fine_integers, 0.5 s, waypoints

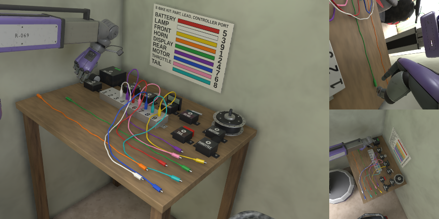R 553 224 110, -3 48 -88, -86 -46 -22, 6, tips 15 30 122, 16 65 123, 6 36 87, -8 31 79, -18 32 70. Base. Camera -42 -892 663, 61 63 -48, 75 -66 9
55252,22423,11043,-23463,13288,3831,566,1531,2992,12182,1558,6496,12262,615,3620,8683,-829,3120,7854,-1817,3215,7036,0,0,0

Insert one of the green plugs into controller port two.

50802,26024,7188,-17151,15035,9173,587,1537,2981,12182,1551,6465,12283,597,3645,8626,-831,3114,7835,-1782,3218,7003,2,7,3
